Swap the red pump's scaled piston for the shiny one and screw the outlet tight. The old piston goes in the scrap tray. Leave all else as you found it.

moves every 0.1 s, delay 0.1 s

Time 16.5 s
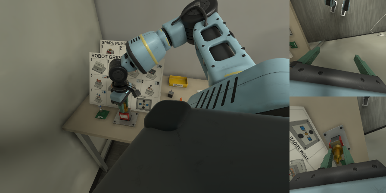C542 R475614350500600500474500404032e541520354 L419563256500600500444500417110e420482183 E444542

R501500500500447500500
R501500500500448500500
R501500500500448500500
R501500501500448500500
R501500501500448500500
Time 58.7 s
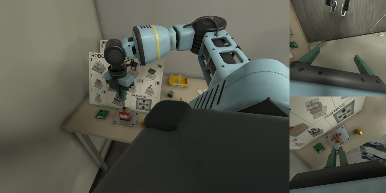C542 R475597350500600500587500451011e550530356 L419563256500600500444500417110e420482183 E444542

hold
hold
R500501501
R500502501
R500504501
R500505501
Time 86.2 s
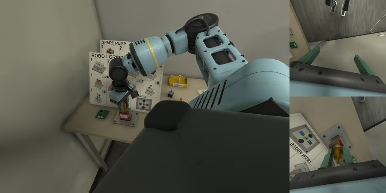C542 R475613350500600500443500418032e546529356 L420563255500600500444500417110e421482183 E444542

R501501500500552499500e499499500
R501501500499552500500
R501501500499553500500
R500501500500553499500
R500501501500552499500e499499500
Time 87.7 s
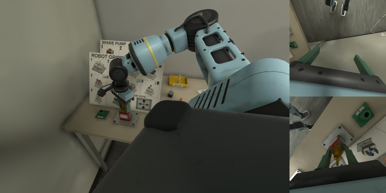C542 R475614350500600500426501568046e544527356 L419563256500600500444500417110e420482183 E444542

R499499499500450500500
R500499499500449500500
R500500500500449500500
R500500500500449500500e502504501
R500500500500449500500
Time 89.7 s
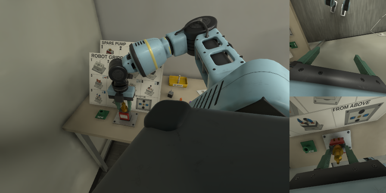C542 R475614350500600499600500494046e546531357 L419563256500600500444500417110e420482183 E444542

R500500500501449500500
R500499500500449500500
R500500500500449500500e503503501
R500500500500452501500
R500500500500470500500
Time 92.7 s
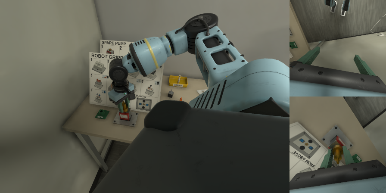C542 R475614350500600499429500430032e545529356 L419563256500600500444500417110e420482183 E444542

R500501502500553500500
R500501502500552500500
R500501502500552500500
R500501502500552500500e501499500
R500501502500553499500
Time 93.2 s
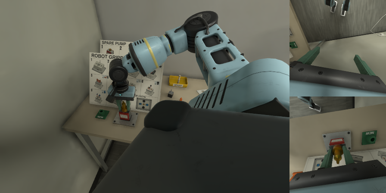C542 R475614350500600499402500521032e545527356 L419563256500600500444500417110e420482183 E444542

R500501502500549499500
R500501501500530500500
R501501501500511500500
hold
hold
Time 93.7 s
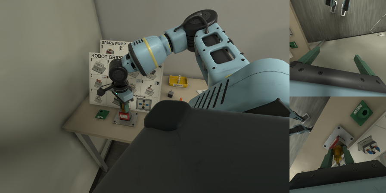C542 R475614350500600499436501577032e544527356 L419563256500600500444500417110e420482183 E444542

R500501501500490500513
R500501501500479500500e502504501
R501501501500464500500
R501500500500451500500
R499499500500445500500
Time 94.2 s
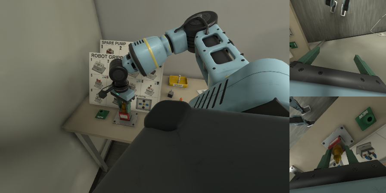C542 R475614350500600499416501554045e545528356 L419563256500600500444500417110e420482183 E444542

R499500500500445500500
R500500500500444500500e502504501
R501500500500444501500
R501500500500445501500
R500500500501445500500
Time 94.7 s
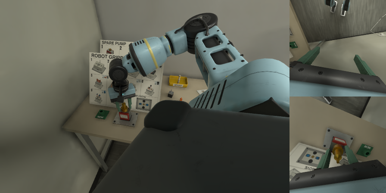C542 R475614350500600499411500455045e545529356 L419563256500600500444500417110e420482183 E444542

R500500499501445500500e501504501
R500500499500445500500
R500501500500445500500
R500501500500445500500
R500500500500445500500
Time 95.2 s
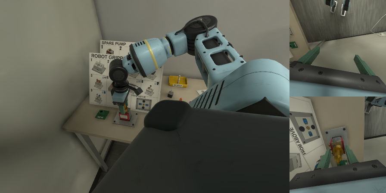C542 R475615350500600499494499400045e545530356 L419563256500600500444500417110e420482183 E444542

R500500500500444500500e503504501
R500500500500444500500
R501500500500445500500
R499499500500445501500
R500500500500445501500
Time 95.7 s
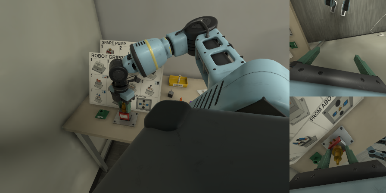C542 R475614350501600499583499445045e546531356 L419563256500600500444500417110e420482183 E444542

R500500500501445500500
R500500500501445500500e501504501
R500500500500444500500
R500500500500445501500
R500500500500445501500
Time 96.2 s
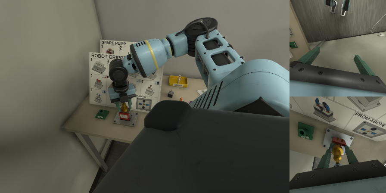C542 R475614350501600499589500545045e546532357 L419563256500600500444500417110e421482183 E444542

R500500500500448500500
R500500500500468500500
R500500500500489500500
hold
hold
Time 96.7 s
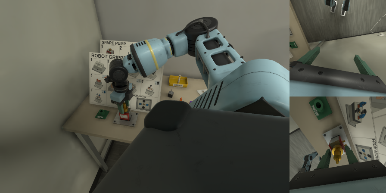C542 R475614350500600499539501592045e546531357 L419563256500600500444500417110e421482183 E444542

R500500500500503500474
R500500500500509500500
R500500500500527500500e502503501
R500500501500544500500
R500500501500552500500
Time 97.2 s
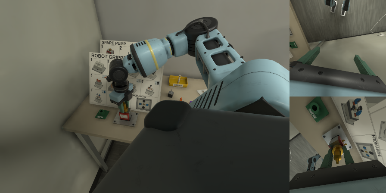C542 R475614350500600499556501583032e546532357 L419563256500600500444500417110e421482183 E444542

R500500501500554500500
R500500501500555499500e500501501
R500500501500554499500
R501500501500554500500
R501500501500554500500
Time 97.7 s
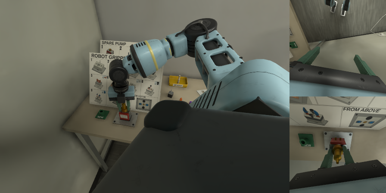C542 R475615350500600499600500497031e546532357 L419563256500600500444500417110e420482183 E444542

R501500501500554499500
R501500501500554499500
R501500501499554499500e499500500
R501500501499554499500
R502500501499554499500
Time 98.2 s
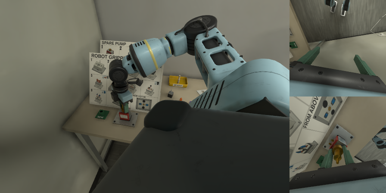C542 R475615350500600500550500413031e545530356 L419563256500600500444500417110e421482183 E444542

R502500501500554499500e500499500
R501500501500554499500
R501500501499555499500
R501500501499555500500
R501500500500554500500e501500500
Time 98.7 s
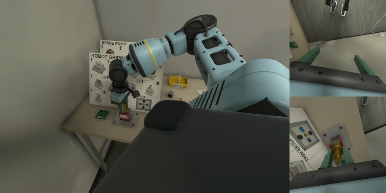C542 R474615350500600500452500412031e545530356 L419563256500600500444500417110e420482183 E444542

R501500500500554500500
R501500500499552500500
R501500500499542500500
R501500500500531500500
R501500500500526500500
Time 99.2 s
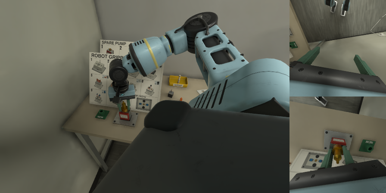C542 R475614350500600499401500488031e545528356 L419563256500600500444500417110e421482183 E444542

R500500500500525500500e501503501
R500500500500525500500
R500500501500525500500
R500500501500526500500
R500500501500525500500
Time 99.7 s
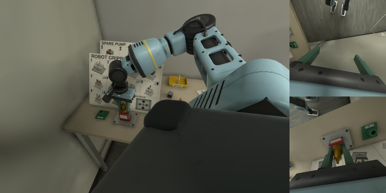C542 R474616350500600500406501535031e544529356 L419564256500600500444500417110e420482184 E444542

R500500501500519500500
R500500501500498500500
R500500500500491500500
hold
hold
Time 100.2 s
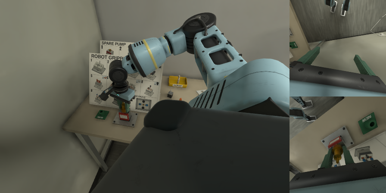C542 R474616350500600500413501550031e544529356 L419564256500600500444500417110e420482183 E444542

hold
R500500500500500500514
hold
hold
hold
R500500500500499500521
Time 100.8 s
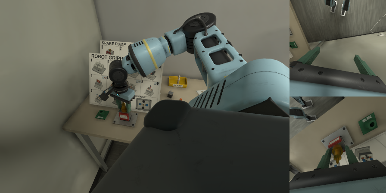C542 R475616350501600500413501549045e544529356 L419564256500600500444500417110e420482183 E444542

R500495500500497500500
R500489499500494500500
R500480499500490500500
R500472500500486500500
R500468500500484500500
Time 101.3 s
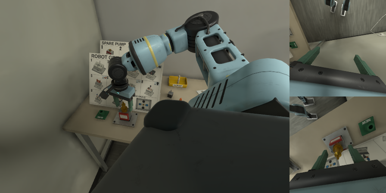C542 R474611350500600500409501541066e545527356 L419564256500600500444500417110e420482183 E444542

R501468499500484500500
R502470495500484500500e509494498
R504472489500483500540e508495498
R506475484500483500540e508493497
R507478481500485500540e508493497
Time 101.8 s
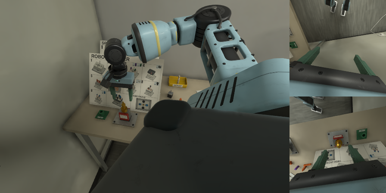C542 R475594348500600500401500511068e550523354 L419564256500600500444500417110e420482184 E444542

R506483484500488499528e504495498
R504488489500492499500e502497499
R502495494500496500500
hold
hold
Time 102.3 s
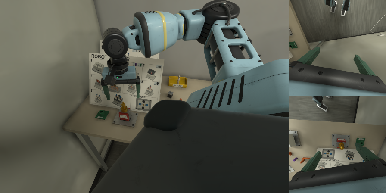C542 R478586341500600500400500492110e553521354 L419564256500600500444500417110e420482184 E444542

hold
hold
hold
hold
hold
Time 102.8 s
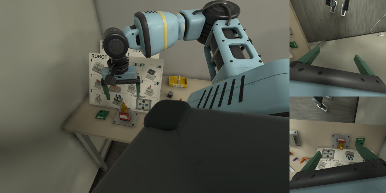C542 R478586341500600500400500492110e553521353 L419564256500600500444500417110e420482184 E444542

hold
hold
hold
hold
hold
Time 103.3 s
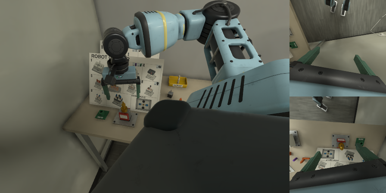C542 R478586341500600500400500492110e553521353 L419564256500600500444500417110e420482183 E444542

done
